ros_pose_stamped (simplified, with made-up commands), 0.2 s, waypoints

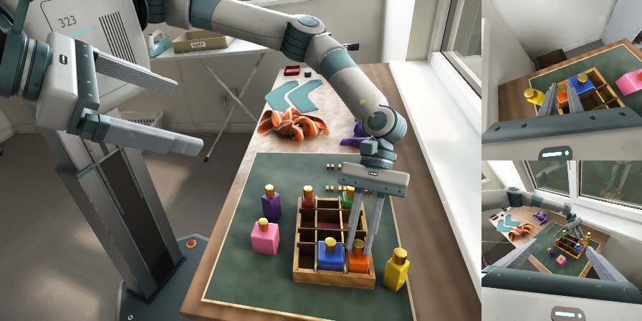R 475 -162 459, 36 71 -60, 74 -61 -28, 128. L 708 1 100, 0 -68 -73, -100 -2 1, 23. Camera 775 -442 636, -49 67 -56, 85 50 -15
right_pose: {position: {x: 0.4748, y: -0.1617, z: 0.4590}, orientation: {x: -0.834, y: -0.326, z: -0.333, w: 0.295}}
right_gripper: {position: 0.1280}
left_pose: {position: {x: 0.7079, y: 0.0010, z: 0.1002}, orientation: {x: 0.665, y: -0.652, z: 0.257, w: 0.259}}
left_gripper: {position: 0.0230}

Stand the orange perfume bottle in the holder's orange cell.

right_pose: {position: {x: 0.4747, y: -0.1612, z: 0.4590}, orientation: {x: -0.834, y: -0.326, z: -0.334, w: 0.294}}
left_pose: {position: {x: 0.7080, y: 0.0011, z: 0.1008}, orientation: {x: 0.666, y: -0.652, z: 0.259, w: 0.254}}
left_gripper: {position: 0.0420}
